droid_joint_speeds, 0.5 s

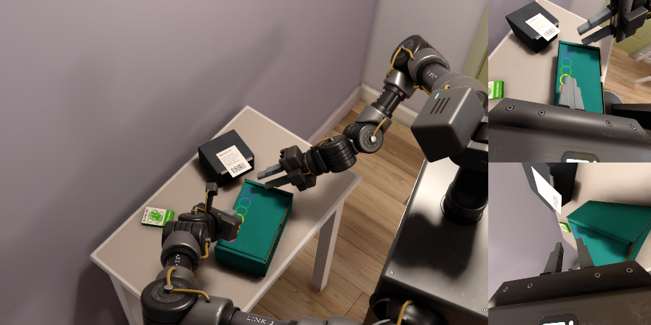R joints 45 55 -100 122 26 -43 -16, 491 -210 129, 76 37 -54, -59 5 -81, 26. L joints 82 13 -116 85 -20 13 -107, 521 -68 152, -7 -71 -70, -100 5 4, 0. Torso joints 784. Base. Camera 125 661 1558, 25 -51 -82, -90 -43 -1

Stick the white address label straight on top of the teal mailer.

[-0.39, -0.24, 0.02, -0.60, 0.94, 0.59, -0.55, 0.76, 0.00, 0.00, 0.00, 0.00, 0.00, 0.00, 0.00, 1.00, 0.001, 0.000, 0.000, 0.000]
